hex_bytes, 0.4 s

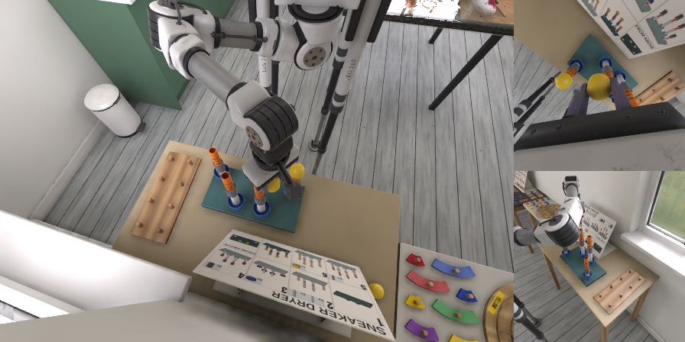R 5 515 218, 0 100 0, -78 0 -63, 38. Base. Camera 815, -5 90 43, 100 6 0

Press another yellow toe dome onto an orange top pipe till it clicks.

419A577C2800800800C57800800800
